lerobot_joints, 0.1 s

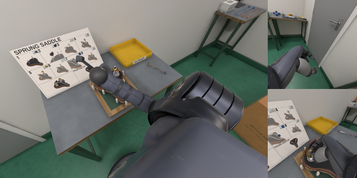R joints 15 17 -15 117 -19 -96 98, 559 -282 926, 56 13 -82, 24 -97 1, 0, tips 14 40 123, 16 60 125, 7 44 69, -9 40 61, -21 40 55. L joints 8 50 -27 126 -3 -76 128, 535 304 931, 68 -31 -67, -41 -91 0, 19, tips 15 -23 125, 15 -70 125, 7 -44 74, -10 -41 66, -21 -39 60. Torso joints 714. Base. Head -50 53. Camera 97 -55 1417, 38 -46 -80, -77 -64 0
{"right_j1.pos": 15.0, "right_j2.pos": 17.3, "right_j3.pos": -15.2, "right_j4.pos": 116.7, "right_j5.pos": -19.1, "right_j6.pos": -95.9, "right_j7.pos": 97.6, "right_grip.pos": 0, "right_thumb_x.pos": 14.2, "right_thumb_y.pos": 39.6, "right_thumb_z.pos": 122.6, "right_index_x.pos": 15.8, "right_index_y.pos": 60.2, "right_index_z.pos": 125.3, "right_middle_x.pos": 6.8, "right_middle_y.pos": 43.9, "right_middle_z.pos": 69.2, "right_ring_x.pos": -9.5, "right_ring_y.pos": 40.1, "right_ring_z.pos": 61.1, "right_little_x.pos": -20.7, "right_little_y.pos": 39.9, "right_little_z.pos": 55.4, "left_j1.pos": 8.5, "left_j2.pos": 50.5, "left_j3.pos": -26.7, "left_j4.pos": 125.5, "left_j5.pos": -2.6, "left_j6.pos": -75.5, "left_j7.pos": 128.2, "left_grip.pos": 20, "left_thumb_x.pos": 14.8, "left_thumb_y.pos": -23.1, "left_thumb_z.pos": 124.5, "left_index_x.pos": 14.9, "left_index_y.pos": -70.2, "left_index_z.pos": 125.3, "left_middle_x.pos": 6.7, "left_middle_y.pos": -43.7, "left_middle_z.pos": 74.2, "left_ring_x.pos": -9.6, "left_ring_y.pos": -40.7, "left_ring_z.pos": 66.0, "left_little_x.pos": -20.9, "left_little_y.pos": -38.9, "left_little_z.pos": 59.8, "t1.pos": 714.1, "forward.pos": 0.0, "left.pos": 0.0, "turn_left.pos": 0.0, "pan.pos": -50.0, "tilt.pos": 53.5}

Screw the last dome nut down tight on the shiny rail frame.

{"right_j1.pos": 17.2, "right_j2.pos": 13.8, "right_j3.pos": -16.8, "right_j4.pos": 113.9, "right_j5.pos": -26.2, "right_j6.pos": -101.0, "right_j7.pos": 102.1, "right_grip.pos": 0, "right_thumb_x.pos": 21.9, "right_thumb_y.pos": 80.3, "right_thumb_z.pos": 95.8, "right_index_x.pos": 26.9, "right_index_y.pos": 13.1, "right_index_z.pos": 92.1, "right_middle_x.pos": 6.8, "right_middle_y.pos": 43.9, "right_middle_z.pos": 66.2, "right_ring_x.pos": -9.5, "right_ring_y.pos": 40.1, "right_ring_z.pos": 59.0, "right_little_x.pos": -20.7, "right_little_y.pos": 39.9, "right_little_z.pos": 53.4, "left_j1.pos": 8.5, "left_j2.pos": 50.5, "left_j3.pos": -26.7, "left_j4.pos": 125.7, "left_j5.pos": -2.6, "left_j6.pos": -75.7, "left_j7.pos": 128.1, "left_grip.pos": 20, "left_thumb_x.pos": 15.0, "left_thumb_y.pos": -23.9, "left_thumb_z.pos": 124.5, "left_index_x.pos": 14.3, "left_index_y.pos": -70.2, "left_index_z.pos": 125.2, "left_middle_x.pos": 6.6, "left_middle_y.pos": -43.7, "left_middle_z.pos": 74.0, "left_ring_x.pos": -9.6, "left_ring_y.pos": -40.7, "left_ring_z.pos": 65.9, "left_little_x.pos": -20.7, "left_little_y.pos": -38.8, "left_little_z.pos": 59.8, "t1.pos": 713.9, "forward.pos": 0.0, "left.pos": 0.0, "turn_left.pos": 0.0, "pan.pos": -49.9, "tilt.pos": 53.5}
